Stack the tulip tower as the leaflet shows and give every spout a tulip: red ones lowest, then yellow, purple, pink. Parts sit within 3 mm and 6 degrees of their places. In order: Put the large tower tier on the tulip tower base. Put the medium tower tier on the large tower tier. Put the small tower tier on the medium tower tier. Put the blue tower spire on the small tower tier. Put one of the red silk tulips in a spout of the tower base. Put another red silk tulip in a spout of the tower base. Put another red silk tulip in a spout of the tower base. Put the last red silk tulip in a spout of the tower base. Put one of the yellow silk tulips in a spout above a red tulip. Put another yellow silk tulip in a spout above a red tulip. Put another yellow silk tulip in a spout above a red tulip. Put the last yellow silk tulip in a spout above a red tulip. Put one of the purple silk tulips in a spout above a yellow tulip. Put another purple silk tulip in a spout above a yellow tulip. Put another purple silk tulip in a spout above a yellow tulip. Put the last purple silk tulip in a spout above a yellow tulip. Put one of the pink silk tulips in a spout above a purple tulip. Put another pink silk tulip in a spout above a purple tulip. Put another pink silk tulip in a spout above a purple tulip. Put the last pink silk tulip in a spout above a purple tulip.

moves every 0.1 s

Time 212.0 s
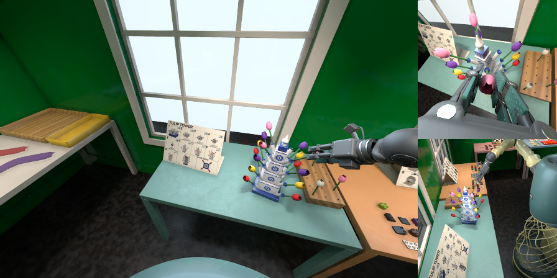C538 R601596349483573566594533488027e681547213

hold
hold
hold
R498505503
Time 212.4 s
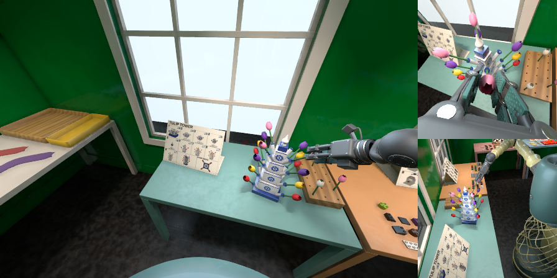C538 R601597350483573566594533488027e681547214

R496512508
R496516511
R496515511
R496512508
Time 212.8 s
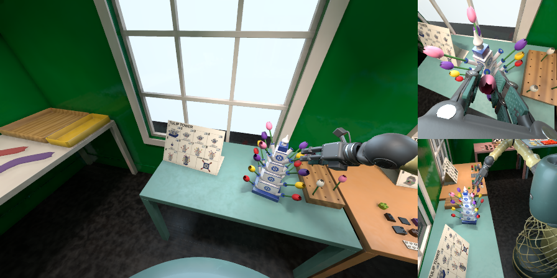C538 R600604354483573566594533488027e680544220

R497509506
R498505503
hold
hold
R500500500500500500516
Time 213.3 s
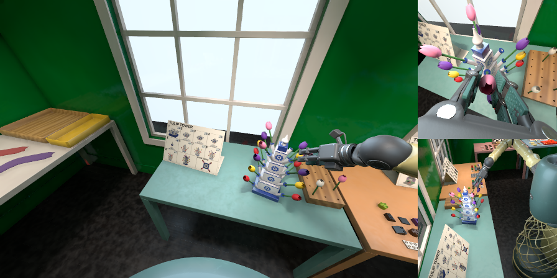C538 R599605355482573566594533488027e680543222

hold
hold
hold
R500495497
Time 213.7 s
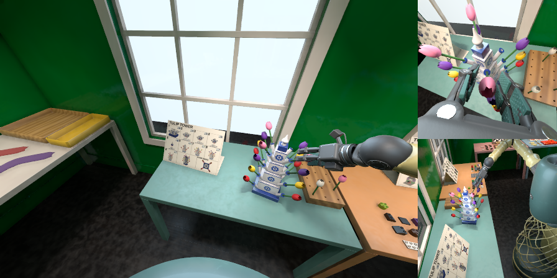C538 R599605355482573566594533488044e680543222

R502486491
R506477485
R510471481
R523473482499500499500
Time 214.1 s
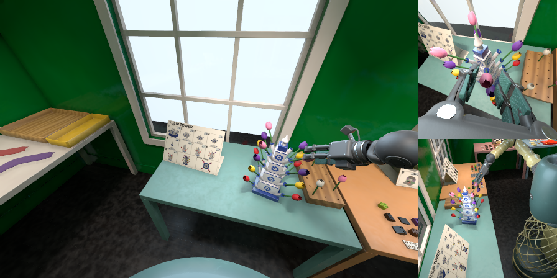C538 R602597350482573566594533488044e681547214

R542479487497500498500
R556491496493500498500e503526480
R562506506489500497500
R559520515486500495500
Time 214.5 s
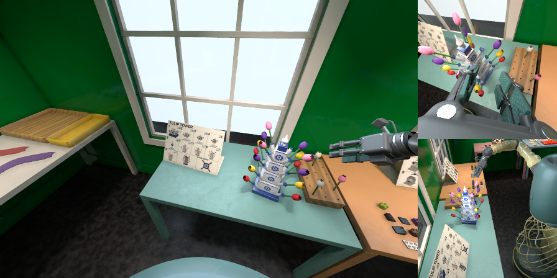C538 R623593347484579559595529486044e682557205

R555527520485501494500
R552532522484501493500
R550535523484501493500
R550539524485501494500e494476544
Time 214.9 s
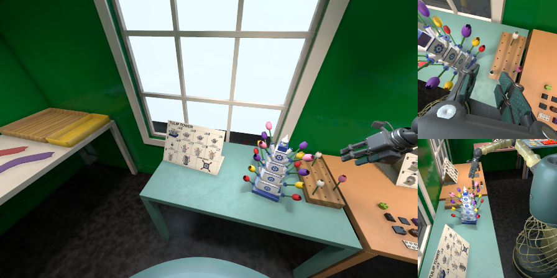C538 R647606356491592539596518480044e681546217

R548541524485501494500e493481548
R545543523485500494500e491483552
R543544522486500493500e490488554
R539545520488501494500e491497550
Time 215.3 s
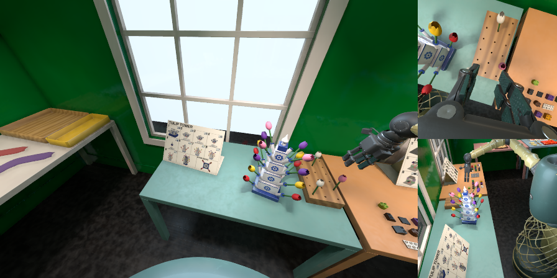C538 R666624365498598518597506478044e677539238

R535546517492501496500
R526544513496500497500
R515538507
R506529503
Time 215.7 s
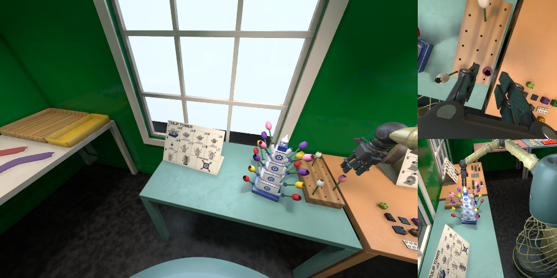C538 R677642371502600510597501477044e675542252

R501522501e501509506
R500514500e501507503
Re501504501
R499500500
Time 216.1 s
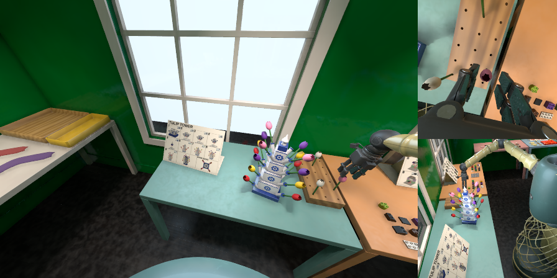C538 R678649371502599510597500477044e675545254

hold
hold
R499509500
R499519499
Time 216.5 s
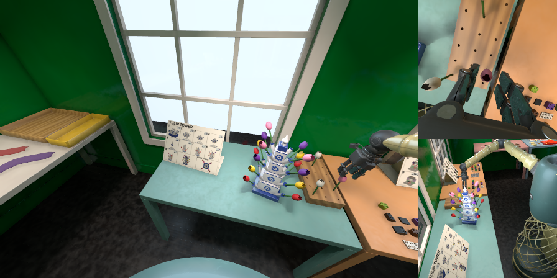C538 R678649371502599511597500477044e676545254

R499526499
R499526500
R499521499e501510506
R499514499e501508503
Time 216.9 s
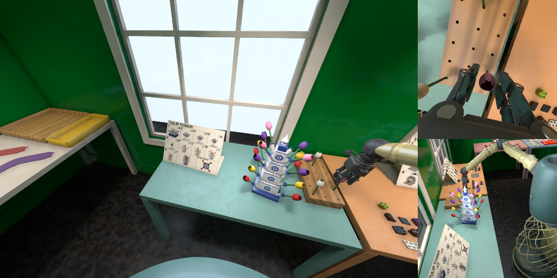C538 R678661371502599510597500477044e675549257

R500507499e500503502
Re500501501
hold
R499499500500500500481
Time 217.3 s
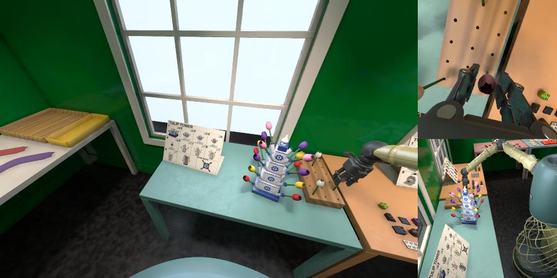C538 R678663371502599510597500477044e676550258

hold
hold
hold
hold
hold
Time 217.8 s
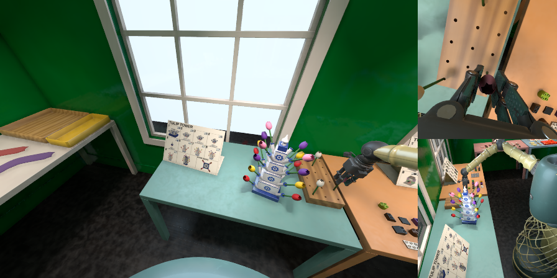C538 R678663371502599510597500477027e676550258

R499488500
R499476500
R499466500e501491490
R498460500e500488489
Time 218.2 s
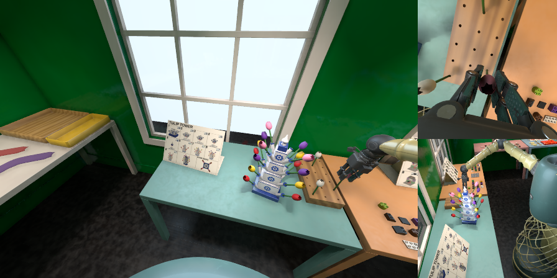C538 R678652371502599511597500477027e676547255

R495452503499500501500e498485492
R490444507499500503500e496483496
R485440511498501508500e495484501
R482439513496501512500e493486508
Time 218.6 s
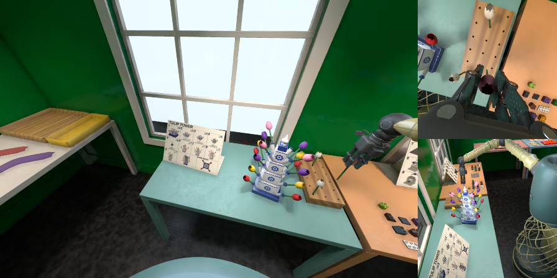C538 R674629374494599509597508476027e675540253

R479440515495500514500e492488514
R477442516495500516500
R473443518496501517500
R469445520496501516500
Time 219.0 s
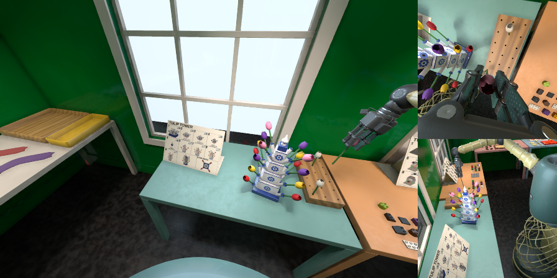C538 R664604381472596503593528474027e671535259

R464448522495500516500e486493529
R459453524495500516500
R454465526496501516500
R449474527497501514500
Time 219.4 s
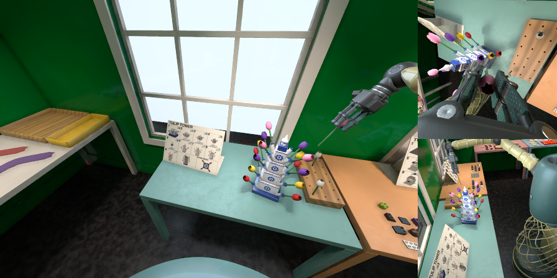C538 R646586391451587498584546471027e664531271

R451490522497500509500e488503525
R455503516499500505500e493504516
R468513507
R479515500500500502500
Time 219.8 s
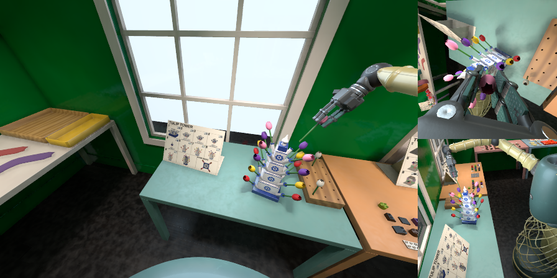C538 R630588396446584496581550470027e660532279

R488513498
R493509499
R496505499
R497503499
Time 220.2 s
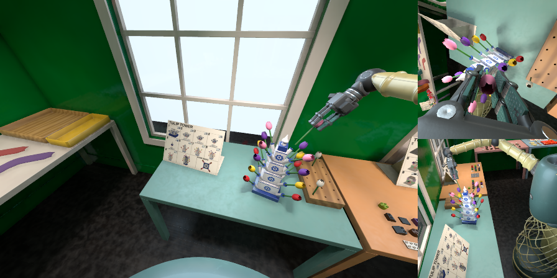C538 R627592396445584496581551470027e661533278

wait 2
R499500500
hold
R498500499
R496503498
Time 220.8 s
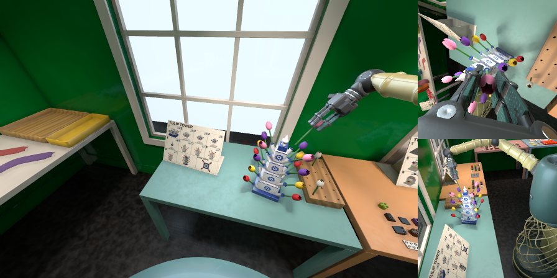C538 R627592396445584496581551470027e661533278

R494506497
R494507497
R494508497
R494508498
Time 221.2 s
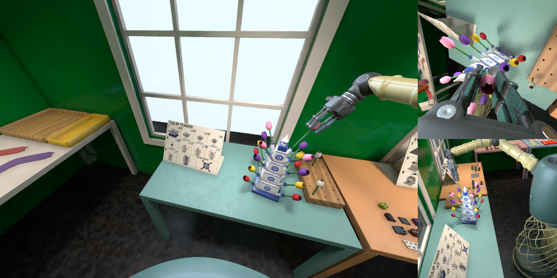C538 R625595395445584496581551470027e662533277

R495506499
R496503499
R498501499
hold
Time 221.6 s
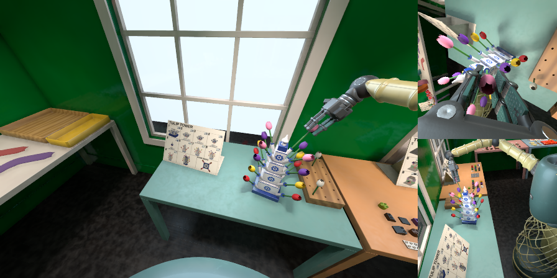C538 R623597394445584496581551470027e662534277

hold
R495505499
R491511497
R489515496
